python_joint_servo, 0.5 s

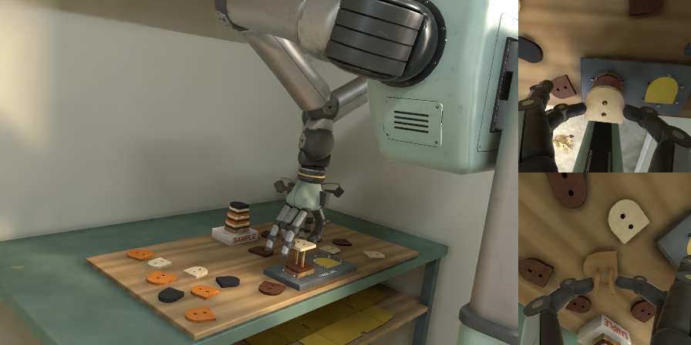R joints 94 33 -125 101 -57 -3 17, 490 -195 56, -1 0 -100, -76 65 0, 27, tips 0 -23 129, 23 101 130, 0 21 131, -23 101 130. L joints 104 -5 -127 115 -53 -1 -66, 345 -7 93, 0 6 -100, -1 -100 -6, 46, tips 0 33 131, 23 -78 145, 0 -31 132, -23 -78 145. Torso joints 807. Base. Camera -311 822 444, 69 -70 -18, -70 -71 10
right.servo_j([1.636, 0.569, -2.187, 1.765, -0.993, -0.049, 0.295])
right.gripper.move(0.027)
right.move_thumb(0.000, -0.023, 0.129)
right.move_index(0.023, 0.101, 0.130)
right.move_middle(0.000, 0.021, 0.131)
right.move_ring(-0.023, 0.101, 0.130)
left.servo_j([1.819, -0.091, -2.219, 2.007, -0.919, -0.010, -1.149])
left.gripper.move(0.046)
left.move_thumb(0.000, 0.033, 0.131)
left.move_index(0.023, -0.078, 0.145)
left.move_middle(0.000, -0.031, 0.132)
left.move_ring(-0.023, -0.078, 0.145)
torso.move(0.807)
base.move(0.000, 0.000, 0.000)

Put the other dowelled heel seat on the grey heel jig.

right.servo_j([1.638, 0.571, -2.187, 1.769, -0.994, -0.050, 0.296])
right.gripper.move(0.006)
right.move_thumb(0.000, -0.019, 0.127)
right.move_index(0.023, 0.100, 0.131)
right.move_middle(0.000, 0.010, 0.127)
right.move_ring(-0.023, 0.100, 0.131)
left.servo_j([1.693, -0.095, -2.251, 1.925, -0.933, -0.087, -1.209])
left.gripper.move(0.032)
left.move_thumb(0.000, 0.024, 0.128)
left.move_middle(0.000, -0.016, 0.126)
